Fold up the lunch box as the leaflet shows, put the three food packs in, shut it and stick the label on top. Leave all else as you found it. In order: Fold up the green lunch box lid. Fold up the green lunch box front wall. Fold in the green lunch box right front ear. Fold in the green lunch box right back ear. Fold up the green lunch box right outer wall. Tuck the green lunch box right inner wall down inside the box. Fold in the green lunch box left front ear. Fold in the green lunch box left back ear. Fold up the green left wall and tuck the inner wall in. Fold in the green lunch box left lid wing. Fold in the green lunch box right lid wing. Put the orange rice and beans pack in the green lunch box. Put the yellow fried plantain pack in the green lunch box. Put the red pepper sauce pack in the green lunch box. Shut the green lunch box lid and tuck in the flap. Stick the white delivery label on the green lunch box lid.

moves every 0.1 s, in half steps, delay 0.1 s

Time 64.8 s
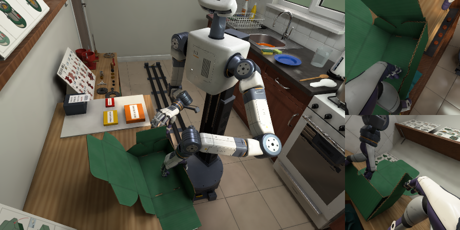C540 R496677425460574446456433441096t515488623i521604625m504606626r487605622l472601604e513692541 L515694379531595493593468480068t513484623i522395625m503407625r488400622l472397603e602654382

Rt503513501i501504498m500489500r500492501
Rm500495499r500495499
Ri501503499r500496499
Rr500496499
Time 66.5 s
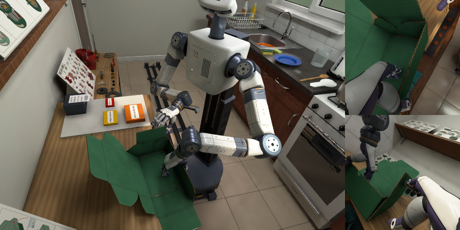C540 R496677425459574446456432441082t519502624i521608623m504591625r487592622l472593608e486685534 L515694379531595493593468480068t513484623i522395625m503407625r488400622l472397603e602654382

Re426456461
R501500496e435454458
R513504476503504492500e476474445
R527508450504510482500e528500432
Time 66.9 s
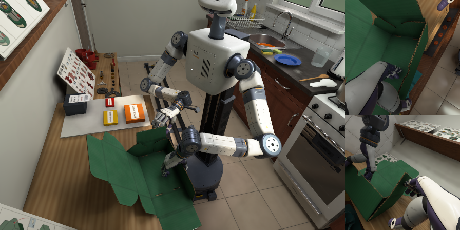C540 R496677425459574446455433441082t519502624i521608623m504591625r487592622l472593608e471677526 L515694379531595493593468480068t513484623i522395625m503407625r488400622l472397603e602654382

R531508435504516476500e558516425
R521508433506520475500e563514428
R510508439507518473500e552506436
R500506446508514475500e532492442
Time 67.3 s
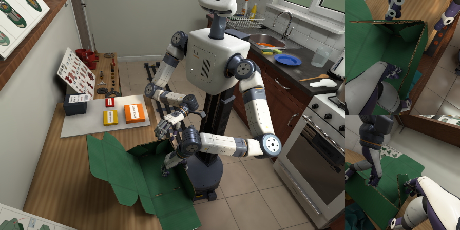C540 R501679413466581453438443446082t519502624i520608623m504591625r487592622l472593608e480678512 L515694379531595493593468480068t513484623i522395624m503407625r488400622l472397603e602654382

R490506459510510479500e513486456
R479506470511506483500m502501502 Li502494497
R473508479511502486500
R472508483511500486500m502500503
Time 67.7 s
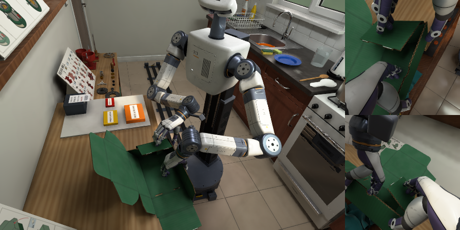C540 R500679406475588460427455448082t519502624i522608623m504591625r487592622l472593608e484676503 L515694379531595492593468480068t513484623i522395624m503407625r488400622l472397603e602654382

R479510487510500490500 Li501494498
Rt501503500m499499502
Rt501507501m497500501 Li501494498
Rt502511501m495500500
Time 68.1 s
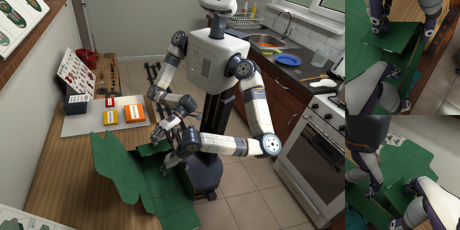C540 R498678405479591463425461446085t519499624i522608623m506590626r487592622l472593608e484675501 L515694379531595492593468480069t513484623i521393624m503407625r488400622l472397603e601654382

Rt502513501m495501499
R492512500t502514501m495500499
R497510506
R501506513
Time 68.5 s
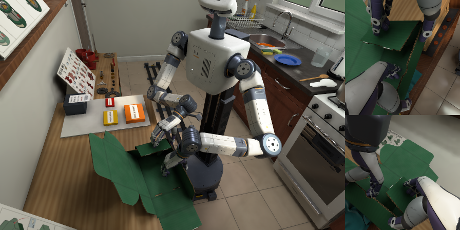C540 R498679405479591463426461446080t521506625i522608623m501594625r487592622l472593608e484675501 L515694379531595493593469480069t513484623i520391623m503407625r488400622l472397603e602654382

R496506521t498494499m504496501
R490506521t497488499m507491501
R490506513t496487499m506487501
R496504504t499494499m506486500
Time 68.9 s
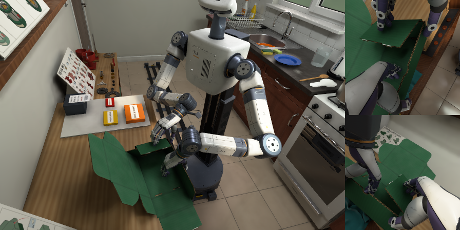C540 R498679408479591464425461446083t519502625i522608623m505593625r487591622l472593608e483676504 L515694379531595493593469479069t513483623i521392623m503407625r488400622l472397603e602654382

Rt500501500m503486499
Rt501503500m500489498
R499508499m496493498
R494508500m494499499
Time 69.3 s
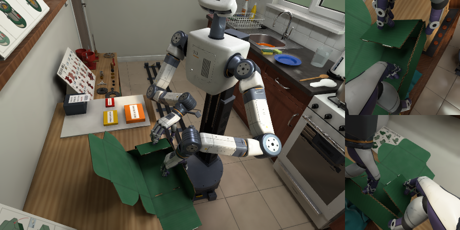C540 R498678409479591464425461446080t519501624i522608623m508585625r487591622l472593608e483676504 L515694379531595493593469479069t513483623i521392623m503407625r488400622l472397603e602654382

R487508501m494505500
R480508500m493511501
R477506494m495513500
R482506493m499512500
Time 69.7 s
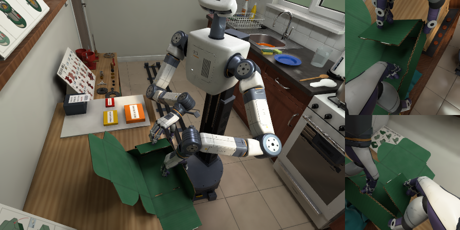C540 R496679409479591464425462446085t520501624i522608623m499593624r487591622l472593608e482676505 L515694379531595493593469479069t513483623i521391623m503407625r488400622l472397603e602654382

Rt500503501m505508501
Rt500505501m507500502
Rt499507501m504493501
Rt499508500m503486500
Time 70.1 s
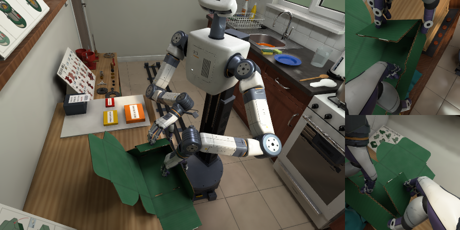C540 R495679409479591464425462446089t520501625i522608623m503600625r487591622l472593608e482676505 L515694379531595493593469479069t513483623i521391623m503407625r488400622l472397603e602654382

Rt498509500m503485500 L500498500
L501456499
L497414492i501497499
L487392479499498499500
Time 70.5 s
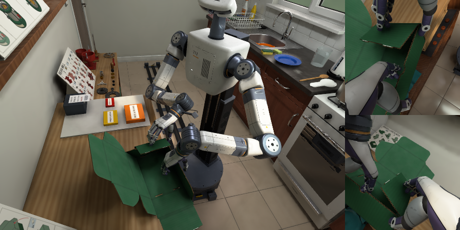C540 R494679408479591464425462446079t520506625i522608623m506592625r487591622l472593608e482676505 L515688379532594492592467479071t513483623i522388622m503407625r488400622l472397603e601653381

L472404463500494503500
L450426442501488507500
L436446425501484510500
L432456421500484511500
